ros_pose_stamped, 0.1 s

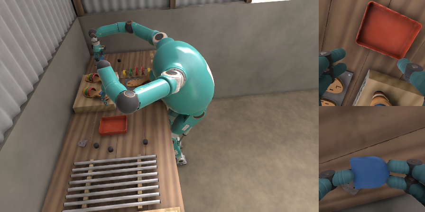R 591 -479 91, 0 -2 -100, 30 95 -2, 41, tips 0 -32 129, 12 26 130, -12 26 130. L 407 194 200, -1 1 -100, 95 32 -1, 73, tips 0 46 145, 12 -44 146, -12 -44 147. Base. Camera 189 1024 956, -4 -71 -71, -99 10 -4
right_pose: {position: {x: 0.5908, y: -0.4792, z: 0.0907}, orientation: {x: 0.151, y: 0.989, z: -0.010, w: 0.004}}
right_gripper: {position: 0.0408}
right_thumb: {thumb_x: 0.0000, thumb_y: -0.0318, thumb_z: 0.1294}
right_index: {index_x: 0.0115, index_y: 0.0263, index_z: 0.1299}
right_middle: {middle_x: -0.0115, middle_y: 0.0261, middle_z: 0.1301}
left_pose: {position: {x: 0.4065, y: 0.1944, z: 0.2001}, orientation: {x: -0.582, y: -0.813, z: 0.001, w: 0.006}}
left_gripper: {position: 0.0730}
left_thumb: {thumb_x: 0.0000, thumb_y: 0.0457, thumb_z: 0.1454}
left_index: {index_x: 0.0115, index_y: -0.0444, index_z: 0.1464}
left_middle: {middle_x: -0.0115, middle_y: -0.0445, middle_z: 0.1465}
base: {forward: 0.0000, left: 0.0000, turn_left: 0.000}

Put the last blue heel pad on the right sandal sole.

right_pose: {position: {x: 0.5905, y: -0.4793, z: 0.1124}, orientation: {x: 0.151, y: 0.989, z: -0.010, w: 0.002}}
right_gripper: {position: 0.0261}
right_thumb: {thumb_x: 0.0000, thumb_y: -0.0254, thumb_z: 0.1270}
right_index: {index_x: 0.0115, index_y: 0.0221, index_z: 0.1284}
right_middle: {middle_x: -0.0115, middle_y: 0.0217, middle_z: 0.1285}
left_pose: {position: {x: 0.4065, y: 0.1944, z: 0.2000}, orientation: {x: -0.582, y: -0.813, z: 0.001, w: 0.006}}
left_gripper: {position: 0.0726}
left_thumb: {thumb_x: 0.0000, thumb_y: 0.0459, thumb_z: 0.1458}
left_index: {index_x: 0.0115, index_y: -0.0443, index_z: 0.1464}
left_middle: {middle_x: -0.0115, middle_y: -0.0444, middle_z: 0.1466}
